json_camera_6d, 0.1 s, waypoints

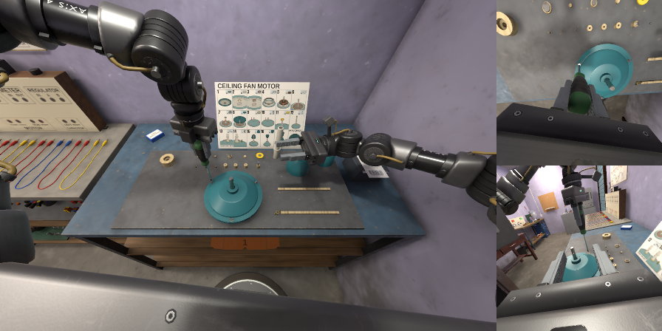R 107 -48 524, -99 11 -1, -9 -76 64, 50. L -144 -41 516, 0 64 77, 95 23 -20, 29. Base. Head 6 50. Camera 588, 0 -64 -77
{"right": {"position": [0.107, -0.048, 0.524], "rotation": [-0.060, -0.639, -0.766, -0.087, -0.762, 0.642], "gripper": 0.050}, "left": {"position": [-0.144, -0.041, 0.516], "rotation": [0.305, -0.730, 0.612, 0.952, 0.231, -0.198], "gripper": 0.029}, "base": [0.000, 0.000, 0.000], "head": [0.099, 0.872]}

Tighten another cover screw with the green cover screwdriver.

{"right": {"position": [0.107, -0.048, 0.523], "rotation": [-0.059, -0.638, -0.768, -0.088, -0.763, 0.641], "gripper": 0.050}, "left": {"position": [-0.141, -0.041, 0.515], "rotation": [-0.451, -0.684, 0.574, 0.893, -0.346, 0.289], "gripper": 0.000}, "base": [0.000, 0.000, 0.000], "head": [0.088, 0.871]}
